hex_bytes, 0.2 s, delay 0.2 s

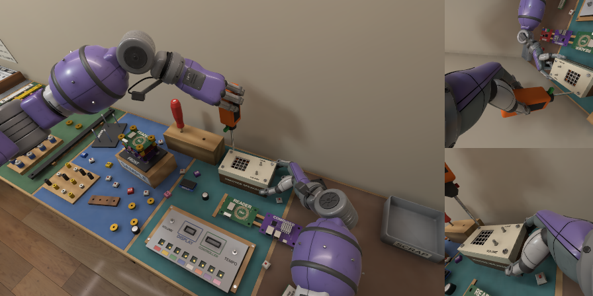R 85 593 416, -75 59 30, 37 0 93, 74, tips 15 3 125, 24 92 126, 6 91 125, -10 42 56. L -21 368 491, 43 72 54, -78 -1 63, 36, tips 18 -25 128, 23 -77 129, 2 -75 131, -16 -74 126. Base. Camera 630, -5 74 68, 100 7 0

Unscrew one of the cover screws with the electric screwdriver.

80080080080080080063780080080080080080080080080080080080080080080080080C80BC79800800800800800800800800800800800800800800800
